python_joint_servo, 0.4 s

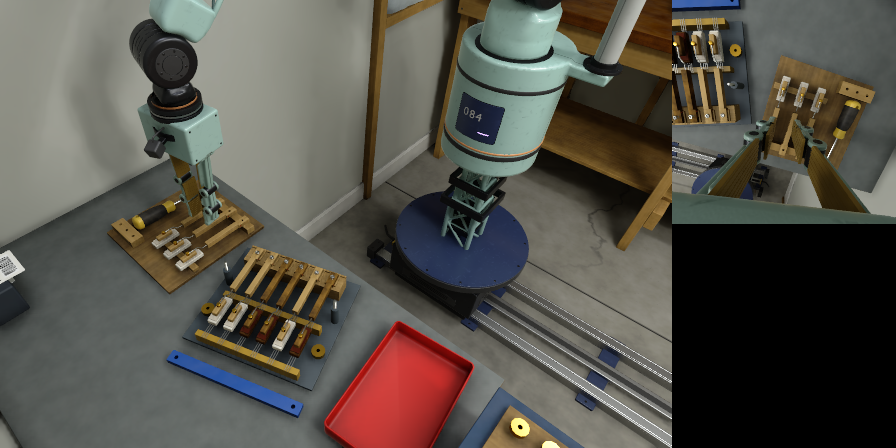R joints 16 53 90 -1 37 -25, 865 -248 110, 1 -1 -100, 16 -99 1, 33. Torso joints 148. Base. Camera 1207 422 785, -53 -46 -72, -66 75 1
arm.servo_j([0.286, 0.919, 1.569, -0.011, 0.638, -0.434])
arm.gripper.move(0.033)
torso.move(0.148)
base.move(0.000, 0.000, 0.000)

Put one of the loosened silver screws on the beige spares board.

arm.servo_j([0.179, 0.875, 1.688, 0.006, 0.577, -0.424])
arm.gripper.move(0.025)
